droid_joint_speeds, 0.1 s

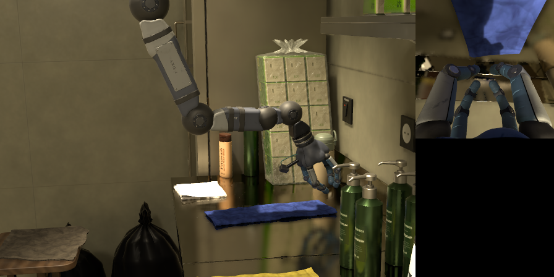R joints 68 15 83 0 -70 -47, 192 -470 880, 18 -43 -88, 91 -28 32, 32, tips 0 -24 147, 24 0 147, 0 24 147, -24 0 147. Torso joints 489. Base. Camera -1540 -535 1369, 95 24 -20, 24 -97 -3

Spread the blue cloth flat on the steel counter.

[0.00, 0.00, 0.03, -0.01, -0.02, 0.01, 0.79, 0.000, 0.000, 0.000, 0.000, 0.000, 0.000, 0.000, 0.000, 0.000, 0.000, 0.000, 0.000, 0.000, 0.000, 0.000, 0.00]
